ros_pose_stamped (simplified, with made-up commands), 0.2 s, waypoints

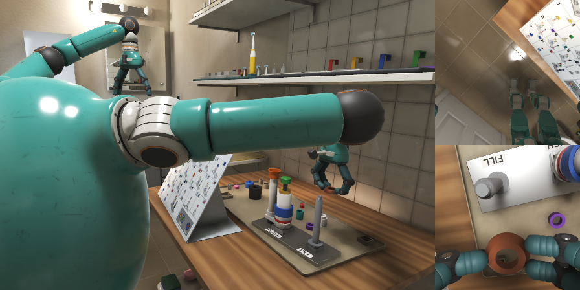R 422 -537 175, -1 -2 -100, 73 68 -2, 29, tips 0 -25 129, 12 22 130, -12 22 130. L 492 193 442, 0 0 -100, 0 -100 0, 126, tips 0 75 145, 12 -74 147, -12 -74 147. Base. Camera -388 -502 463, 91 35 -21, 36 -93 1
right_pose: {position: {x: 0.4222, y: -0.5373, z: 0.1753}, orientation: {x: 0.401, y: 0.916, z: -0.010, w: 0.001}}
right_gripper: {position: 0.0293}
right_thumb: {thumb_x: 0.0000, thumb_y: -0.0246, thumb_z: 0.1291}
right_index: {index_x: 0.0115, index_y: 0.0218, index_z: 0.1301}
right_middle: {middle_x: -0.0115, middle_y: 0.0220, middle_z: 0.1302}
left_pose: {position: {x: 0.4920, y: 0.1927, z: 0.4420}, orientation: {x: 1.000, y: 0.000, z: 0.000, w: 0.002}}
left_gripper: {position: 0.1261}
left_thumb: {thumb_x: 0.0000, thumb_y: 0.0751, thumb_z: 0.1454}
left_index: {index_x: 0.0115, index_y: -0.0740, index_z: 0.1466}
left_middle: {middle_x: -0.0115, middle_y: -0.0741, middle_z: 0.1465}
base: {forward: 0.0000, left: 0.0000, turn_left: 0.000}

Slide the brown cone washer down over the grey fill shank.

right_pose: {position: {x: 0.3976, y: -0.5277, z: 0.1883}, orientation: {x: 0.372, y: 0.928, z: -0.008, w: -0.003}}
right_gripper: {position: 0.0148}
right_thumb: {thumb_x: 0.0000, thumb_y: -0.0220, thumb_z: 0.1281}
right_index: {index_x: 0.0115, index_y: 0.0193, index_z: 0.1292}
right_middle: {middle_x: -0.0115, middle_y: 0.0194, middle_z: 0.1292}
left_pose: {position: {x: 0.4921, y: 0.1927, z: 0.4419}, orientation: {x: 1.000, y: 0.000, z: 0.000, w: 0.002}}
base: {forward: 0.0001, left: 0.0001, turn_left: 0.000}
